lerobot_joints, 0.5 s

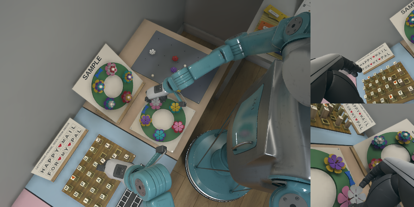R joints 27 22 -49 102 10 -69 38, 461 -87 54, 0 0 -100, 97 26 0, 23, tips 15 19 125, 15 72 125, 7 43 70. L joints 64 57 -51 124 52 -90 55, 473 250 303, 0 0 -100, -100 0 0, 96, tips 15 12 123, 21 -106 124, 4 -106 125. Torso joints 390. Base. Camera 344 286 1092, 11 -33 -94, -97 -25 -2
{"right_j1.pos": 27.2, "right_j2.pos": 22.3, "right_j3.pos": -49.3, "right_j4.pos": 101.5, "right_j5.pos": 10.1, "right_j6.pos": -69.1, "right_j7.pos": 37.9, "right_grip.pos": 24, "right_thumb_x.pos": 14.9, "right_thumb_y.pos": 19.2, "right_thumb_z.pos": 124.6, "right_index_x.pos": 14.8, "right_index_y.pos": 72.1, "right_index_z.pos": 124.8, "right_middle_x.pos": 6.6, "right_middle_y.pos": 43.1, "right_middle_z.pos": 70.1, "left_j1.pos": 64.0, "left_j2.pos": 56.5, "left_j3.pos": -50.8, "left_j4.pos": 123.7, "left_j5.pos": 52.0, "left_j6.pos": -89.6, "left_j7.pos": 55.0, "left_grip.pos": 100, "left_thumb_x.pos": 15.2, "left_thumb_y.pos": 12.0, "left_thumb_z.pos": 123.1, "left_index_x.pos": 21.2, "left_index_y.pos": -105.7, "left_index_z.pos": 124.2, "left_middle_x.pos": 4.1, "left_middle_y.pos": -106.2, "left_middle_z.pos": 125.3, "t1.pos": 390.0, "forward.pos": 0.0, "left.pos": 0.0, "turn_left.pos": 0.0}

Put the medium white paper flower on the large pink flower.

{"right_j1.pos": 26.7, "right_j2.pos": 21.9, "right_j3.pos": -49.6, "right_j4.pos": 99.6, "right_j5.pos": 9.5, "right_j6.pos": -67.2, "right_j7.pos": 37.9, "right_grip.pos": 21, "right_thumb_x.pos": 14.8, "right_thumb_y.pos": 21.2, "right_thumb_z.pos": 124.4, "right_index_x.pos": 14.9, "right_index_y.pos": 70.2, "right_index_z.pos": 124.6, "right_middle_x.pos": 6.5, "right_middle_y.pos": 43.2, "right_middle_z.pos": 70.8, "left_j1.pos": 64.0, "left_j2.pos": 56.5, "left_j3.pos": -50.8, "left_j4.pos": 123.7, "left_j5.pos": 52.0, "left_j6.pos": -89.6, "left_j7.pos": 55.0, "left_grip.pos": 100, "left_thumb_x.pos": 15.2, "left_thumb_y.pos": 12.0, "left_thumb_z.pos": 123.1, "left_index_x.pos": 21.2, "left_index_y.pos": -105.7, "left_index_z.pos": 124.2, "left_middle_x.pos": 4.1, "left_middle_y.pos": -106.2, "left_middle_z.pos": 125.3, "t1.pos": 390.0, "forward.pos": 0.0, "left.pos": 0.0, "turn_left.pos": 0.0}
